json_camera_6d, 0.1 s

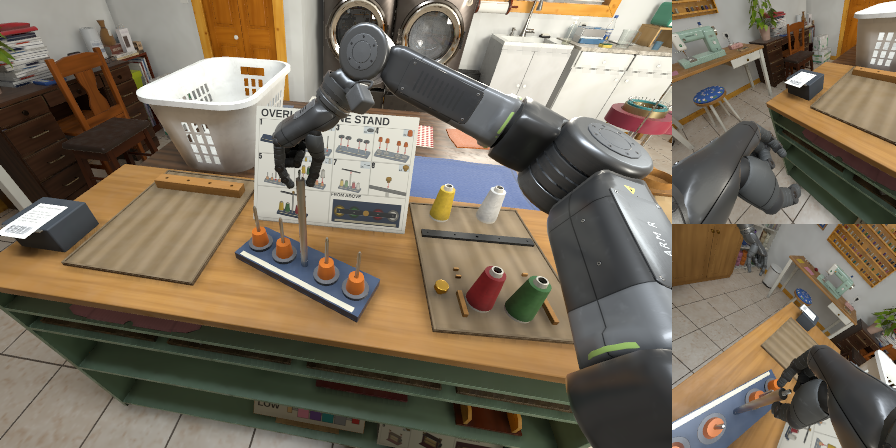R -65 -78 518, -4 76 65, -100 -1 -4, 10, tips 12 28 125, 18 63 126, 7 44 72, -10 41 64, -22 40 58. L -536 181 382, 26 43 87, 79 43 -45, 26, tips 15 -19 124, 15 -75 126, 7 -43 74, -10 -41 66, -21 -39 60. Base. Head -22 36. Camera 1337, 3 -75 -66
{"right": {"position": [-0.065, -0.078, 0.518], "rotation": [0.028, 0.655, -0.755, -0.999, -0.008, -0.045], "gripper": 0.010, "thumb": [0.012, 0.028, 0.125], "index": [0.018, 0.063, 0.126], "middle": [0.007, 0.044, 0.072], "ring": [-0.010, 0.041, 0.064], "little": [-0.022, 0.040, 0.058]}, "left": {"position": [-0.536, 0.181, 0.382], "rotation": [0.563, -0.795, 0.227, 0.785, 0.428, -0.447], "gripper": 0.026, "thumb": [0.015, -0.019, 0.124], "index": [0.015, -0.075, 0.126], "middle": [0.007, -0.043, 0.074], "ring": [-0.010, -0.041, 0.066], "little": [-0.021, -0.039, 0.060]}, "base": [0.000, 0.000, 0.000], "head": [-0.381, 0.633]}

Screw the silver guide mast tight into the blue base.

{"right": {"position": [-0.065, -0.078, 0.518], "rotation": [0.028, 0.655, -0.755, -0.999, -0.009, -0.045], "gripper": 0.002, "thumb": [0.002, 0.035, 0.125], "index": [0.028, 0.057, 0.125], "middle": [0.007, 0.044, 0.072], "ring": [-0.010, 0.041, 0.064], "little": [-0.022, 0.040, 0.057]}, "left": {"position": [-0.536, 0.181, 0.382], "rotation": [0.563, -0.794, 0.227, 0.785, 0.429, -0.446], "gripper": 0.026, "thumb": [0.015, -0.019, 0.124], "index": [0.015, -0.076, 0.125], "middle": [0.007, -0.044, 0.073], "ring": [-0.010, -0.041, 0.066], "little": [-0.021, -0.039, 0.060]}, "base": [0.000, 0.000, 0.001], "head": [-0.380, 0.633]}
